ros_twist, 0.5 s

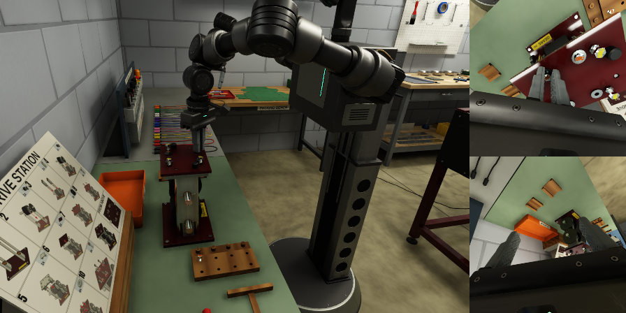R 454 -333 1123, 25 40 -88, -85 53 0, 100. L 560 127 1026, 0 0 -100, 72 69 0, 12. Camera 667 950 1394, -24 -87 -43, -97 24 4

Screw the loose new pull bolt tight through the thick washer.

right_twist: {linear: {x: 0.000, y: 0.000, z: 0.000}, angular: {x: 0.00, y: 0.00, z: 0.00}}
right_gripper: {position: 0.100}
left_twist: {linear: {x: 0.012, y: -0.001, z: 0.000}, angular: {x: 0.00, y: 0.00, z: -2.17}}
left_gripper: {position: 0.008}
